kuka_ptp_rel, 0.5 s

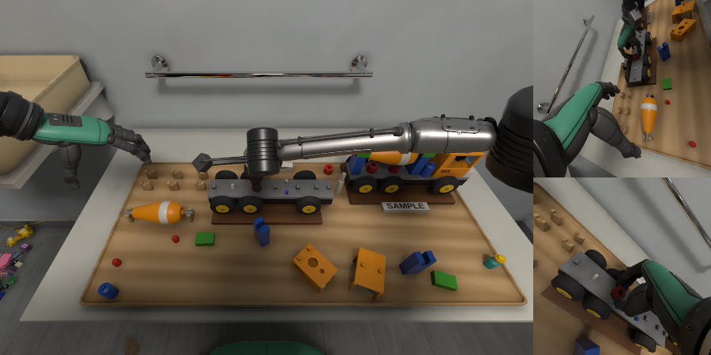R joints 92 21 -105 101 44 -70 86, 500 25 835, -2 -4 -100, 99 12 -2, 20, tips 13 29 124, 23 65 125, 6 64 125, -10 42 57, -22 41 51. L joints 61 86 -57 112 108 -58 -39, 444 302 940, 0 1 -100, -53 85 1, 96, tips 15 19 120, 21 -112 120, 4 -113 121, -12 -113 118, -29 -110 98. Torso joints 244. Base. Head 0 43. Camera 136 0 1291, 64 0 -77, 0 -100 0

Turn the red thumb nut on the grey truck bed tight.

R: PTP_REL {A1 -7.72, A2 -19.00, A3 8.37, A4 -25.29, A5 7.40, A6 -32.74, A7 38.46}
R: GRIP(5.0)
R: SET_thumb({thumb_x 1.7, thumb_y 1.7, thumb_z -0.7})
R: SET_ring({ring_x 0.5, ring_y 1.4, ring_z -1.4})
L: PTP_REL {A1 0.01, A2 -0.06, A3 -0.01, A4 -0.02, A5 -0.06, A6 -0.02, A7 0.05}
